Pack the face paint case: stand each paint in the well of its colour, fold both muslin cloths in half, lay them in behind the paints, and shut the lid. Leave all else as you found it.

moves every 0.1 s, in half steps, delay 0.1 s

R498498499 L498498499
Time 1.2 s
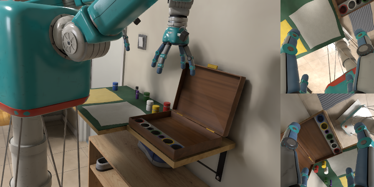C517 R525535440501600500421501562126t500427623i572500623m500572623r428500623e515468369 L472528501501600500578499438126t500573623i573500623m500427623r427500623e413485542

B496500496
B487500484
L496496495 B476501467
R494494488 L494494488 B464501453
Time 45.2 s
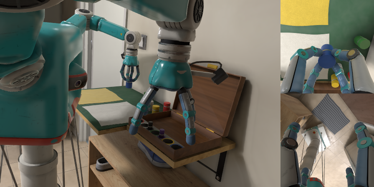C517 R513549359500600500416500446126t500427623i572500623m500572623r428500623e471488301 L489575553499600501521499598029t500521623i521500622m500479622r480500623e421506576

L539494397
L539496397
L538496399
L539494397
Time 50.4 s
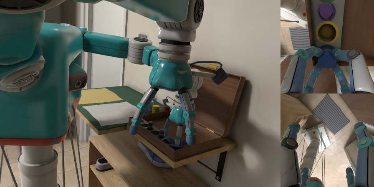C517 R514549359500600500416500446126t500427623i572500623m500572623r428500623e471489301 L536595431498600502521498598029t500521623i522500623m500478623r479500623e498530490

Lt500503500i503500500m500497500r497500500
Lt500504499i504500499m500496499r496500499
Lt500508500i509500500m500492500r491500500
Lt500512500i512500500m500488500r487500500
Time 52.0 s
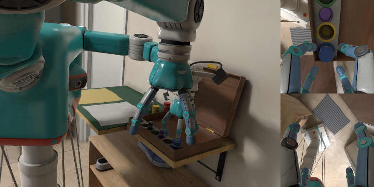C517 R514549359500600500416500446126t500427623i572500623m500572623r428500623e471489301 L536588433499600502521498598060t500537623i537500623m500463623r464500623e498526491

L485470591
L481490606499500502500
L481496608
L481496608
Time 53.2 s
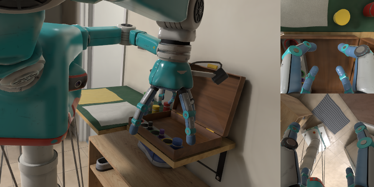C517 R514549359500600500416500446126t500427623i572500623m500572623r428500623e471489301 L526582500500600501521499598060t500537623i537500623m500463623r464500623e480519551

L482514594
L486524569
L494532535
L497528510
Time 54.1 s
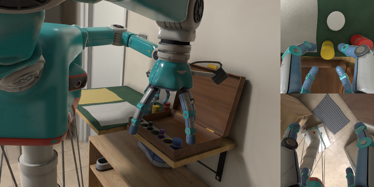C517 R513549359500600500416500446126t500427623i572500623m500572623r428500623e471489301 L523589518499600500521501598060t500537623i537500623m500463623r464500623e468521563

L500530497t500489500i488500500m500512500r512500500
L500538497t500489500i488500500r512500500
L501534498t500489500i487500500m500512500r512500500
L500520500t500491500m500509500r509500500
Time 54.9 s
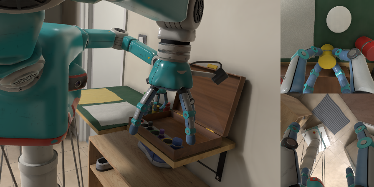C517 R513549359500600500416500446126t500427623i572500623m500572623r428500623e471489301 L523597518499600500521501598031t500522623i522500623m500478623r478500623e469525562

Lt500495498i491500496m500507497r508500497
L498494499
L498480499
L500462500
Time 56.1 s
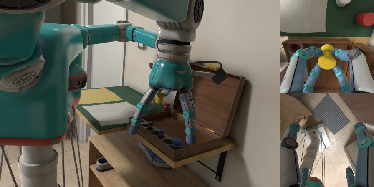C517 R514549359500600500416500446126t500427623i572500623m500572623r428500623e471489301 L525575501500600500521500598030t500522622i521500623m500479622r479500623e477515554

L508492399
L508494399
L507494398500500500500
L507492398
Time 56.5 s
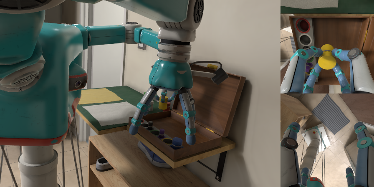C517 R514549359500600500416500446126t500427623i572500623m500572623r428500623e471489301 L527575479499600501521499598030t500522622i521500623m500479622r479500623e488516539

L508492399
L508494399
L507502400500500500500i491501497r509501497
L507514408
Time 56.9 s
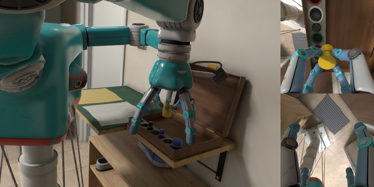C517 R514549359500600500416500446126t500427623i572500623m500572623r428500623e471489301 L529574456499600501521499598030t500522622i521500623m500479622r479500623e496516520

L503540432
L502562461501500498500
L499558484i491501496r509501496
L499540494
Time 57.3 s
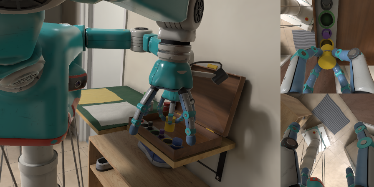C517 R514549359500600500416500446126t500427623i572500623m500572623r428500623e471489301 L530582441498600502521498598030t500522622i521500623m500479622r479500623e499521505

L498518499i491501496r509501496
L497504500i491501497r509501497
Li491501497r509501497
Li491501497r509501497
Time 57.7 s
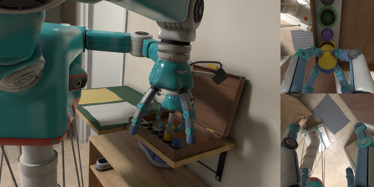C517 R514549359500600500416500446126t500427623i572500623m500572623r428500623e471489301 L530588440499600502521498598030t500522622i521500623m500479622r479500623e499525503

Li491501497r509501496
L498500499i491501497r509501496
L497506500i491501497r509501496
L497508500i491502497r509502497
L499506502i491502497r509502497
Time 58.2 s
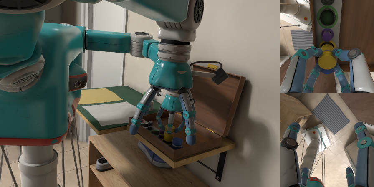C517 R514549359500600500416500446126t500427623i572500623m500572623r428500623e471489301 L530589440499600502521498598030t500522622i521500623m500479622r479500622e499525504

L499506502i491502496r509502496
L497508500i491502496r509502496
L498508499i491502496r509502496
L498508499i491502497r509502497
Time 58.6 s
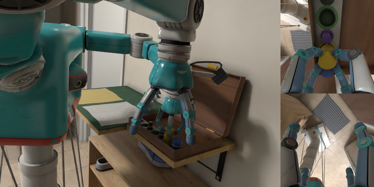C517 R514549359500600500416500446126t500427623i572500623m500572623r428500623e471489301 L530591441499600502521498598030t500522622i521500623m500479622r479500622e499526504

L497508500i491502497r509502497
L497506500i491502497m500507498r509502497
L500506500i491502496r509502496
L500506500i491502496r509502496
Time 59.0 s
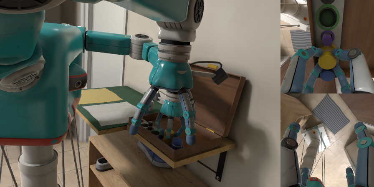C517 R514549359500600500416500446126t500427623i572500623m500572623r428500623e471489301 L530593441499600502521498598030t500522622i521500623m500479622r479500623e499528503

L497506500i491502496r509502496
L497506500i491502496r509502496
L498508499i491502496r509502496
L500508500i491502496r509502496
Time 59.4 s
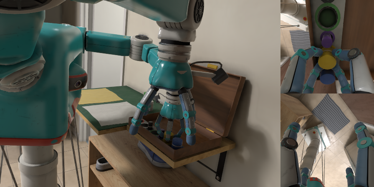C517 R514549359500600500416500446126t500427623i572500623m500572623r428500623e471489301 L530596441499600502521498598030t500522622i521500623m500479622r479500622e499529503

L498496499t500493497i490502496m500508497r510502496
Li489502496m500509496r510502496
Li489502496r511502496
Li489502496r511502496
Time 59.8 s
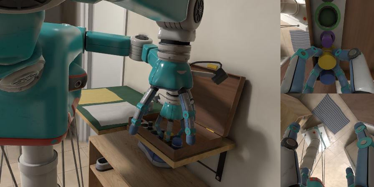C517 R514549359500600500416500446126t500427623i572500623m500572623r428500623e471489301 L530596440499600502521498598029t500521622i521500622m500479622r479500622e499529503

Li489502496r511502496
Li489502496r511502496
L499498502t500494497i490502496m501508497r509502496
Lt500497499i496501499m500503499r504501499
Lt500501500i501500500m500499500r499500500
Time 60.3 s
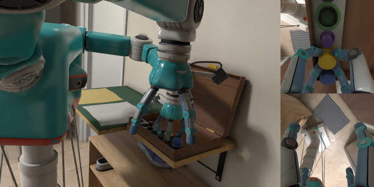C517 R514549359500600500416500446126t500427623i572500623m500572623r428500623e471489301 L530596440499600502521498598029t500521622i521500623m500479622r479500622e499529503

L498496499t500502500i502500500m500498500r498500500
Lt500503500i503500500m500497500r497500500
Lt500504500i504500500m500496500r496500500
Lt500511500i511500500m500489500r489500500
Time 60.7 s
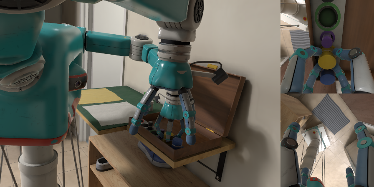C517 R514549359500600500416500446126t500427623i572500623m500572623r428500623e471489301 L530596440499600502521498598034t500524622i524500623m500477622r477500623e499529503

Lt500511500i512500500m500488500r488500500
hold
Lt500504500
Lt500502501m500497501
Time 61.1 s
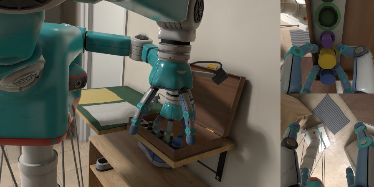C517 R514549359500600500416500446126t500427623i572500623m500572623r428500623e471489301 L530596440499600502521498598055t500535622i534500623m500466623r466500623e499529503

Lr498500501
L499496502
L499482502
L499466502
L496446515
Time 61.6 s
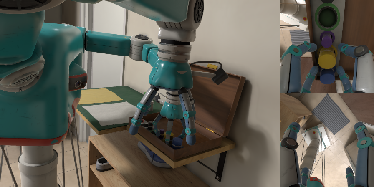C517 R514549359500600500416500446126t500427623i572500623m500572623r428500623e471489301 L530594441499600502521498598060t500537623i536500623m500463623r463500623e499528503

L492434534
L491450563503500500500
L486476589504500498500
L483492602504500498500
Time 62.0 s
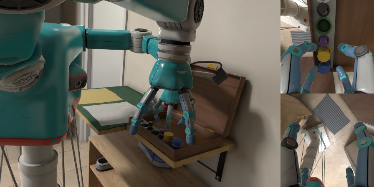C517 R514549359500600500416500446126t500427623i572500623m500572623r428500623e471489301 L529583448500600503521497598060t500537623i536500623m500463623r463500624e498521512

L482496604504500498500
L483498602504502498500
L482498604504500498500
L482498604504500498500
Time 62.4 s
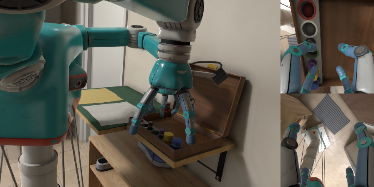C517 R514549359500600500416500446126t500427623i572500623m500572623r428500623e471489301 L526582471502600505521494598060t500537623i536500623m500463623r463500624e492519532

L485498604504500498500
L485498604506500499500
L482496604506500499500
L482496604504500498500
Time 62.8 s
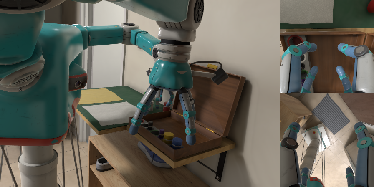C517 R514549359500600500416500446126t500427623i572500623m500572623r428500623e471489301 L523583494504600508521491597060t500537623i536500623m500463623r463500624e482517549

L482496604504500498500
L484498605504500498500
L483498602504500498500
L483498602504500498500e433486543
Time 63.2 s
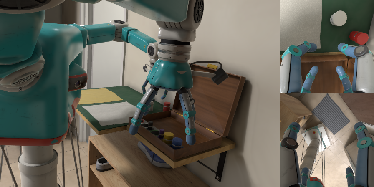C517 R514549359500600500416500446126t500427623i572500623m500572623r428500623e471489301 L519582517505599511521488597060t500537623i536500623m500463623r463500624e468515562

L483496602505500496500e436484535
L485496604505500496500e437488531
L484498605504500498500e441492526
L482498604504500498500
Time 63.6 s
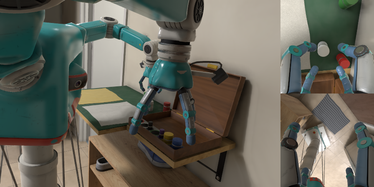C517 R513549359500600500416500446126t500427623i572500623m500572623r428500623e471489301 L516582540507599514520484597060t500537623i536500623m500463623r463500624e453513570

L483498602504500498500
L487508595504500498500
L489520584504500498500
L494528558
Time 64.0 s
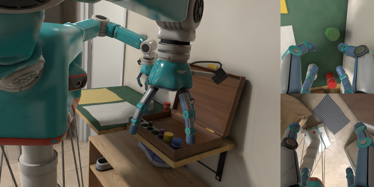C517 R513549359500600500416500446126t500427623i572500623m500572623r428500623e471489301 L513583562509598517520482596060t500537623i536500623m500463623r463500624e442512574

L498532529
L500522510
hold
L498498499
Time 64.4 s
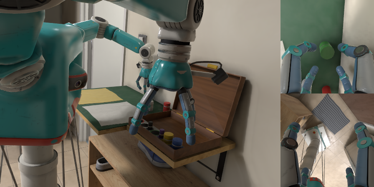C517 R514549359500600500416500446126t500427623i572500623m500572623r428500623e471489301 L513590570509598518520481596060t500537623i536500623m500463623r463500624e441514575

hold
L498498499t500497500i498500500m500503500r503500500
L500510500t500489500i489500500m500512500r512500500
L500526503t500488500i488500500m500513500r513500500
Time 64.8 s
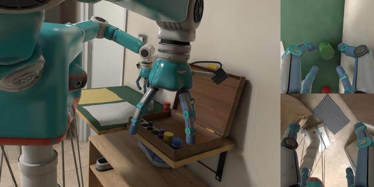C517 R514549359500600500416500446126t500427623i572500623m500572623r428500623e471489301 L513590570509598518520480596060t500536623i536500623m500463623r463500624e441514575

L502536504t500487500i488500500m500513500r513500500
L502536504t500488500i488500500m500512500r513500500
L499522502t500497499i496500499m500505498r505500498
L500506500t500494497i492500497m500510496r510500496
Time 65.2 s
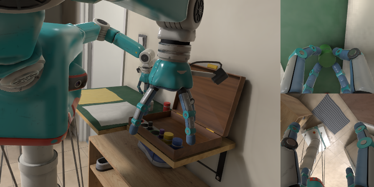C517 R514549359500600500416500446126t500427623i572500623m500572623r428500623e471489301 L514597571509598518520480596032t500522624i524500623m500477624r477500624e443517575

L498502499t500492495i490500495m500512494r510500494
Lt500491496r511500495
Lt500491496i489500495m500513494r512500495
Lt500490496i488500495m500514494r513500495
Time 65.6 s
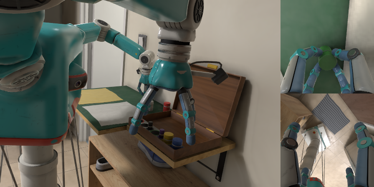C517 R513549359500600500416500446126t500427623i572500623m500572623r428500623e471489301 L514598571509598518520480596029t500521623i522500622m500479623r479500622e443518575

L498498499
L498484499
L497464498
L498434493
L499410484
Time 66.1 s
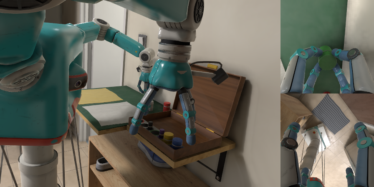C517 R514549359500600500416500446126t500427623i572500623m500572623r428500623e471489301 L513593571509598518520480596029t500521623i522500622m500479623r479500623e442516575

L501414456e496466495
L502432427
L505458404
L507482393
